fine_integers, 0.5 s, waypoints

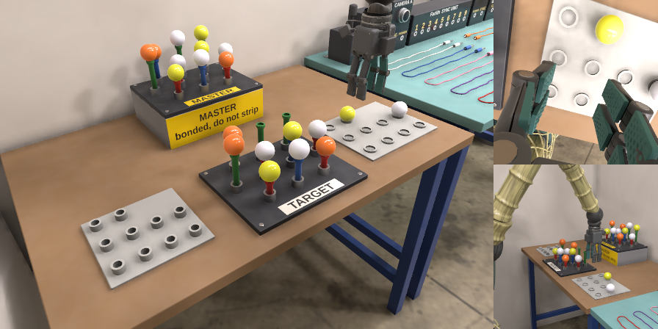R 593 -382 133, 0 1 -100, -29 -96 -1, 54. Camera 257 476 514, 54 -63 -56, -78 -63 -4
59274,-38182,13339,-30991,4556,-36,5365

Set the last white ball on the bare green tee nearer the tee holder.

55053,-53910,7203,-31075,4590,-47,5367
